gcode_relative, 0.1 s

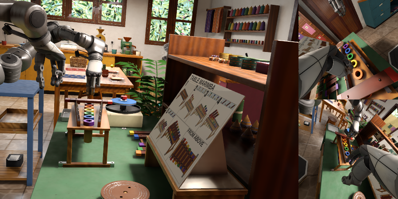R 503 58 337, -1 -1 -100, -8 100 -1, 50, tips 13 18 134, 25 84 135, 7 84 135, -11 44 71. L 408 417 244, 1 1 -100, -61 79 0, 0, tips 18 -46 134, 26 -55 136, 6 -54 134, -11 -43 68. Base. Camera 1225 -682 521, -42 88 -21, 89 44 9

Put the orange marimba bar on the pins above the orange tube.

T1 G91 G1 X0.0 Y0.0 Z0.0 A0.0 B0.0 C0.0 S49.8
T2 G91 G1 X0.1 Y0.7 Z-6.7 A0.0 B0.0 C0.0 S0.5
T2 M100 (thumb) 0.1 1.4 -0.3
